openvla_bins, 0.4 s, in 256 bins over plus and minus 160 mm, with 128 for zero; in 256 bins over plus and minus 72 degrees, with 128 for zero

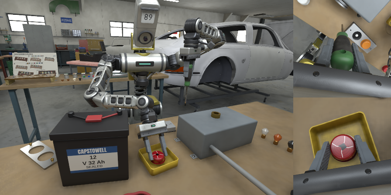R 42 215 569, 23 92 -30, -92 11 -37, 49. L 199 -112 725, -1 94 34, -69 24 -68, 34. Base. Camera 426, 2 -94 -34

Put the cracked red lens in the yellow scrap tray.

128 128 128 128 128 128 136 128 128 128 128 128 128 3 128 128 128
